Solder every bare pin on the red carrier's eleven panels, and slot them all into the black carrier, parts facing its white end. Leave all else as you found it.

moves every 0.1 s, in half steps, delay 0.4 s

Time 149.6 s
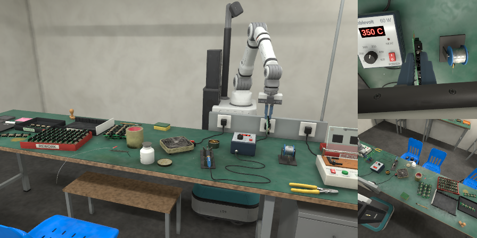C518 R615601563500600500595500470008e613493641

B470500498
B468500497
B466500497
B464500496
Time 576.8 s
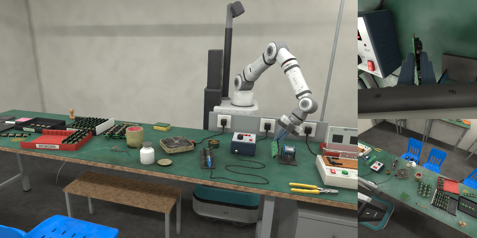C518 R627630557447583516579556475008e638520615

R502518499
R500510500
R500502500500500500516
hold
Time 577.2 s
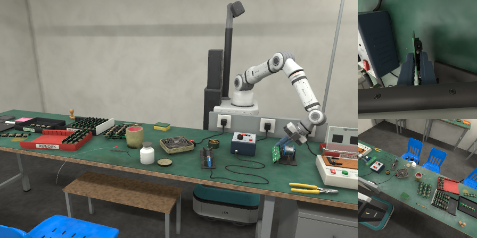C518 R630637556434573520569569478008e645533610

R500500500
hold
R502496499
R516480494
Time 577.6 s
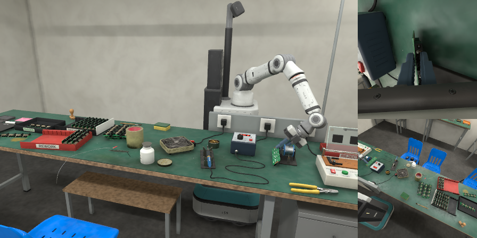C518 R630640556434572521569569478010e645535609

R529460491499500496500
R522444494494500484500
R507436498490500475500
R489432501488498468500
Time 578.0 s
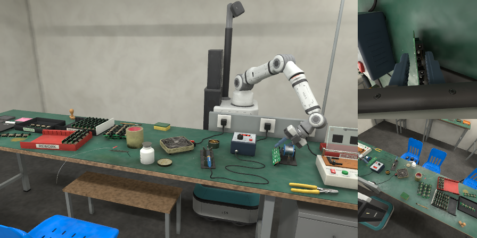C518 R630640556434572521569569478024e645535609

R479436500489498466500
R452446495489496466500
R427460488488494470512
R405480482489492478500
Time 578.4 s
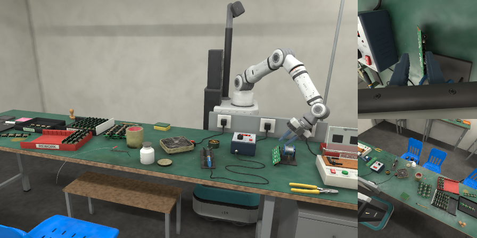C518 R634629555441579518575561476024e644525613

R398494478490492485500
R394502477491492487500
R392500478491490487500
R392498477489490487500
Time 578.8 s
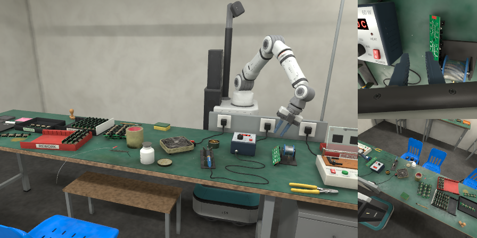C518 R625618554462592509589539474024e631509622

R392500477489490489500
R392500477489490489500
R394500479491490489500
R394502479491490489500
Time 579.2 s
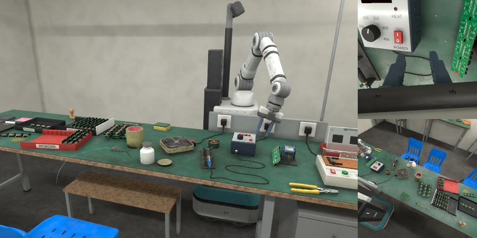C518 R602617549473596501594527478036e616506623

R394506479491490489500
R394516479491492489500
R396526479491492489500
R400536481492492490500
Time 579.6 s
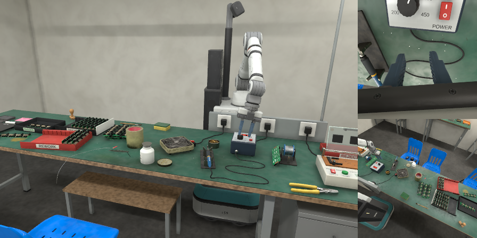C518 R580617543482598492597516484036e602506624

R405540482492494492500
R419538484493496494500
R439530487495496496500
R467516493
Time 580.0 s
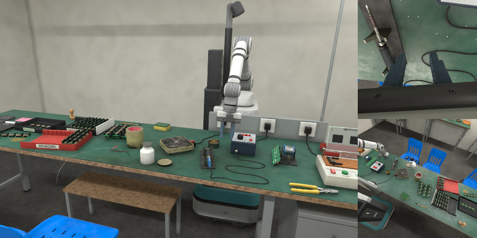C518 R557621538492598484599506489036e588513622

hold
hold
R502500499500500500500
hold
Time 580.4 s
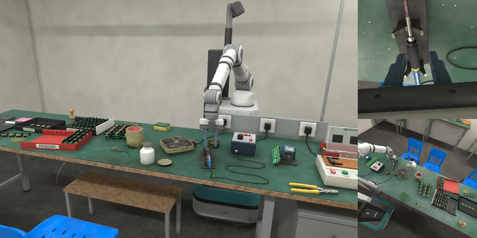C518 R540628535498598480600500493036e576524619

R500500500
hold
hold
hold
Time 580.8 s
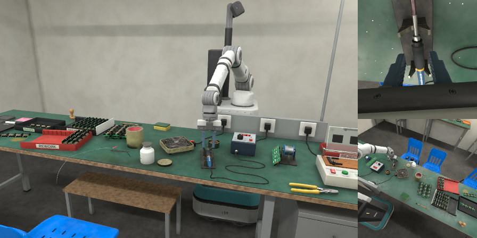C518 R539629534498598479600500494036e575525618

hold
hold
hold
hold
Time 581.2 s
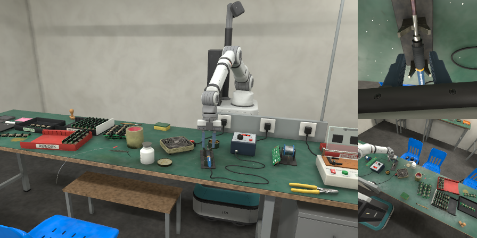C518 R538629534498598479600500494036e575525618

hold
hold
hold
hold
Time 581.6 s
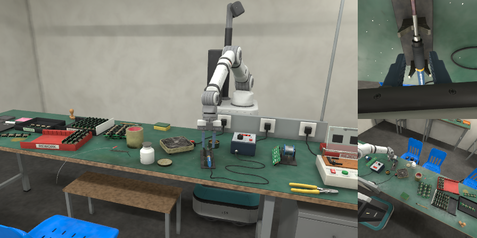C518 R539629534498598479600500494036e575525618

hold
hold
hold
hold
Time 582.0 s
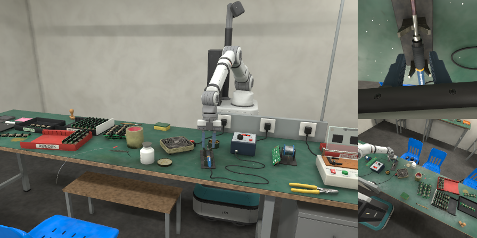C518 R539629534498598479600500494036e575525618

hold
hold
hold
hold
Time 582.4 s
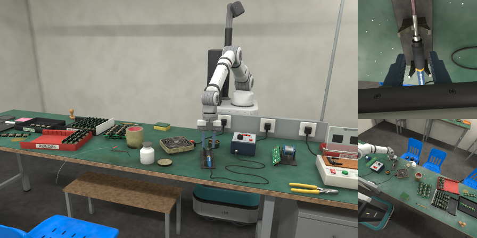C518 R539629534498598479600500494036e575525618

R502518494
R503538490
R501546488500498500500
R499540489
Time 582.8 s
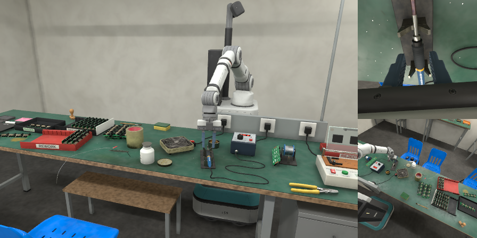C518 R539629534498598479600500494036e575525618

R500536492
R500532494
R501518496
hold
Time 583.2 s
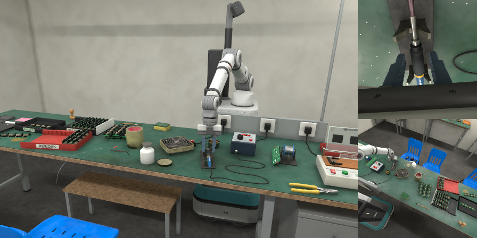C518 R539635533499598479600500494036e575529616

R500500500
R500500500500500500464
hold
hold
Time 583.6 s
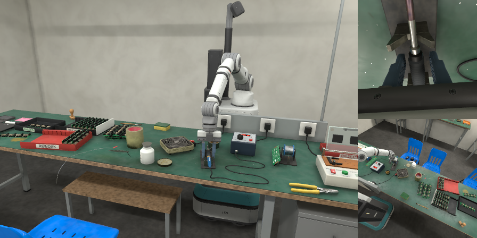C518 R539642531499598479600500494036e574534614

hold
hold
hold
hold
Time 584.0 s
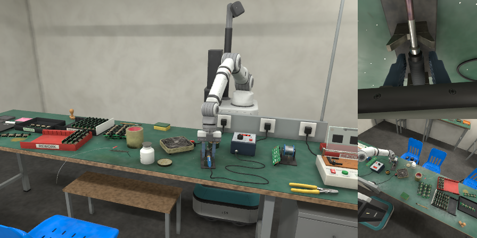C518 R539642531499598479600500494030e574534614

hold
hold
hold
hold
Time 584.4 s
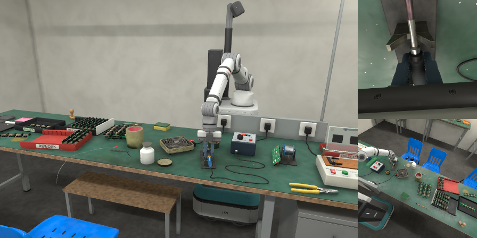C518 R539642531499598479600500494019e574534614

hold
hold
hold
hold
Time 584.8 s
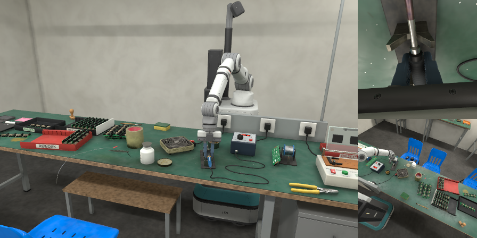C518 R539642531499598479600500494019e574534614

hold
hold
hold
hold
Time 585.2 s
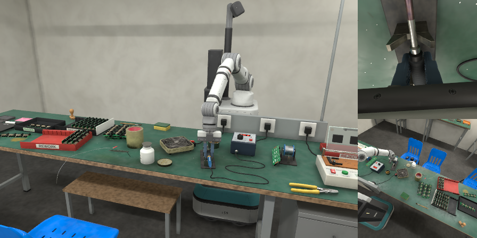C518 R539642531499598479600500494019e574534614

hold
hold
hold
hold
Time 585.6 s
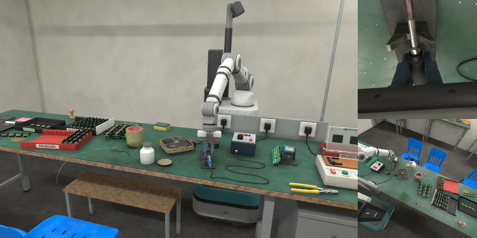C518 R539642531499598479600500494019e574534614

hold
hold
hold
R499472502
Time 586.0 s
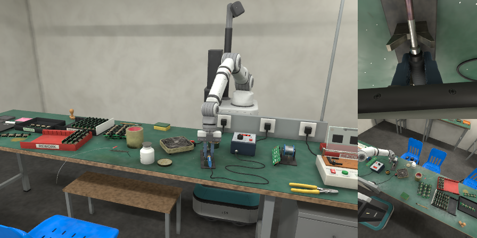C518 R539642531499598479600500494019e574534614

R504444501
R519428497500502500500
R541432493500506500500
R568444486500508500500
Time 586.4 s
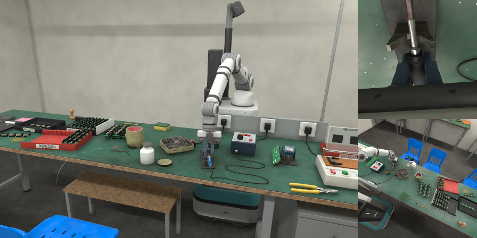C518 R539642531499598479600500494019e574534614

R592456482501510498500
R604470483501512498500
R607480488500512500500
R610488493498510499500
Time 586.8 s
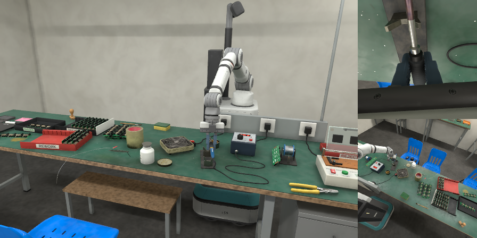C518 R543629531498598479600500492019e578526617

R611496495498510499500
R611500497501512498500
R610504499501512498500
R607512503500510500500
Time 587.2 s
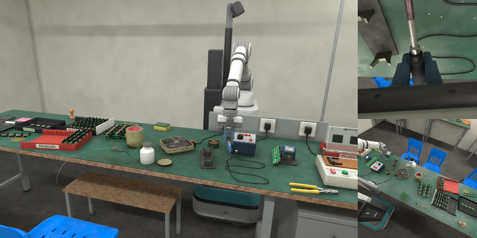C518 R564622528497598480599500484019e590518617

R600524505500510500500
R573554514
R542584522501504498500
R517586521
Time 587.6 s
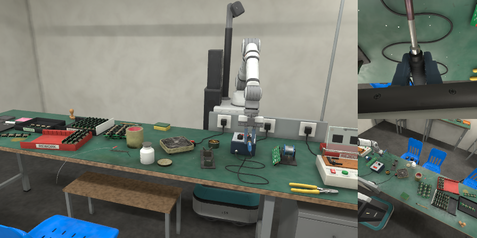C518 R587622528495598480597500476019e602514617

R508566517
R503536511
R501512504
hold
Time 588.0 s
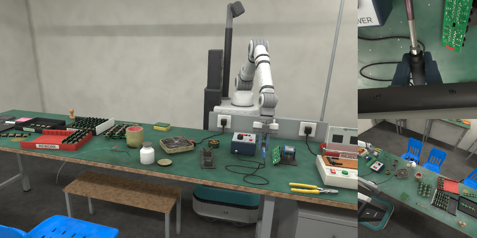C518 R603633531494598480596500471019e610517614

hold
hold
hold
hold
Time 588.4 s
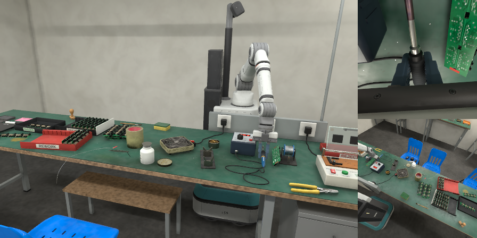C518 R604642533494598480596500470019e611520612

hold
hold
hold
hold
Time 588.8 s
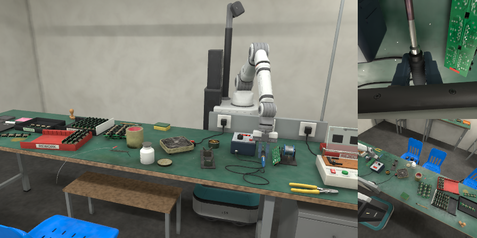C518 R604642533494598480596500470019e611520612

hold
hold
hold
hold
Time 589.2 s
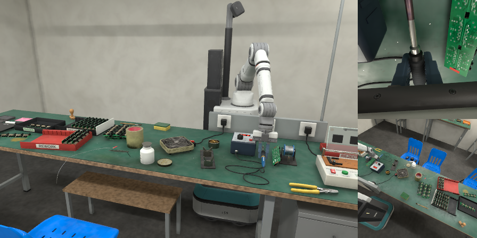C518 R604642533494598480596500470019e611520612

hold
hold
hold
hold
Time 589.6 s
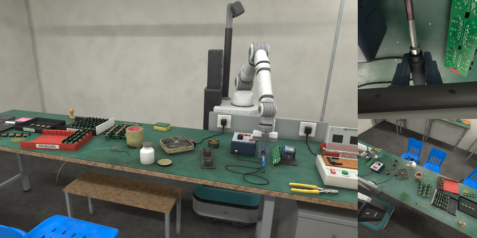C518 R604642533494598480596500470019e611520612

hold
hold
hold
hold
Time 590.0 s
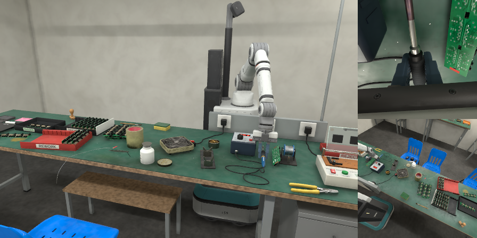C518 R604642533494598480596500470019e611520612

hold
hold
hold
hold
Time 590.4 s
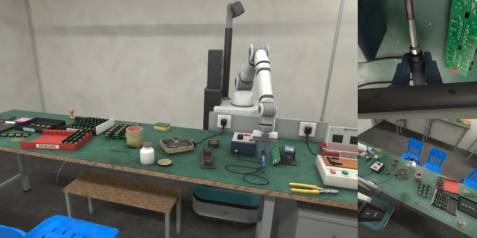C518 R604642533494598480596500470019e611520612

R496490476495512503500
R490480454490524506500
R487474440488530507500
R486472438488534507500
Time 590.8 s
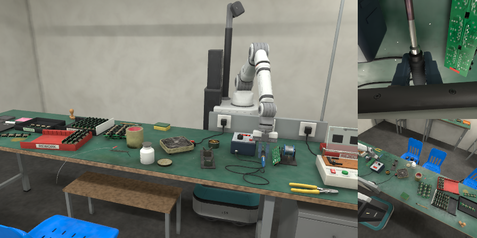C518 R604642533494598480596500470019e611520612

R488472439488534507500
R489474441487534509500
R494478446489534509500
R500482454490534508500
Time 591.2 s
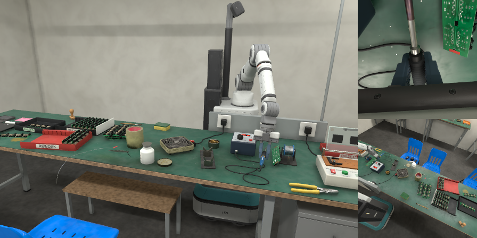C518 R603639525488596476590501457019e612523610

R512490466490534508500
R520496474492534508500
R524500480493534509500
R527504485494532507500
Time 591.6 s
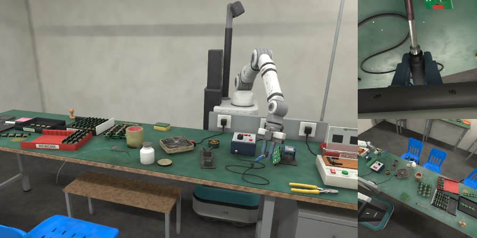C518 R601634512476593473576501435019e614529607

R521510491497522503500
R512516495498510501500
R502518499
R500514500
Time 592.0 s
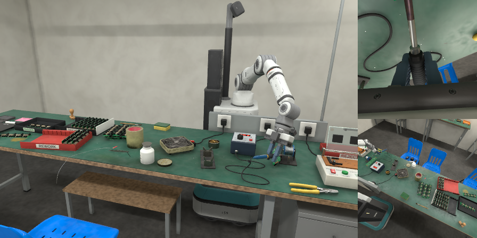C518 R604632506464590475557500418019e620537603

hold
R500502500
hold
hold
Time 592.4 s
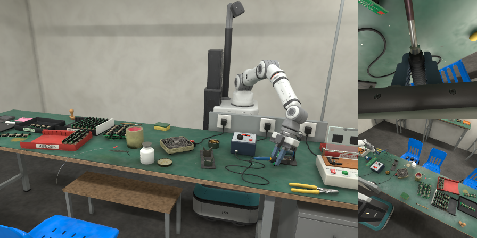C518 R607635505460589478548500412019e623542601

hold
hold
hold
hold
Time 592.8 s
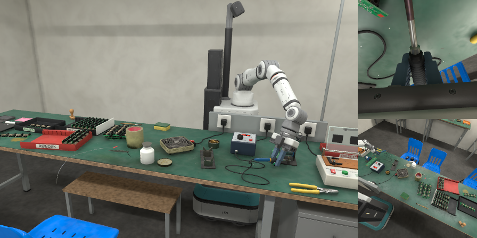C518 R607636505460589478548500412019e623543601

hold
hold
hold
hold
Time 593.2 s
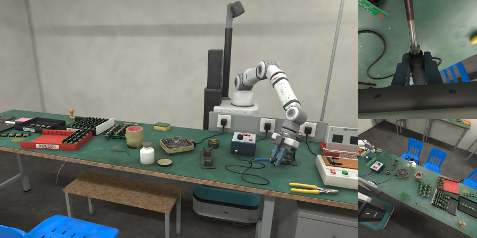C518 R607636505460589478548500412019e623543601

hold
hold
hold
hold
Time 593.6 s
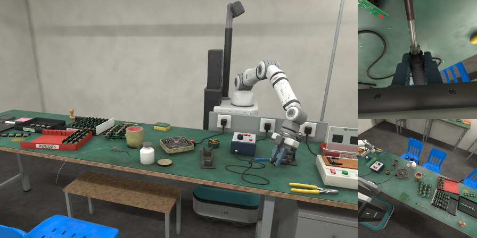C518 R607636505460589478548500412019e623543601

hold
hold
hold
hold
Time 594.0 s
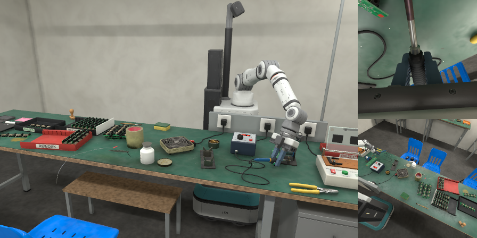C518 R607636505460589478548500412019e623543601

hold
hold
R491482493499484504500
R482466491499468504500
